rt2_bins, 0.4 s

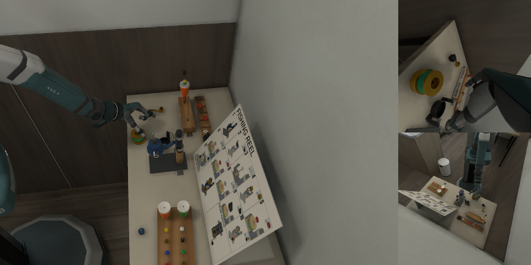R 629 1 93, 49 -49 -72, 71 70 0, 60, tips 15 -5 124, 15 98 126, 7 43 75. Base. Camera 376 -730 973, 35 53 -77, 86 -52 4

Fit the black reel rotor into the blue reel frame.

0 131 120 118 127 126 126 95 128 128 128 128 128 128 128 128 128 128 128 128
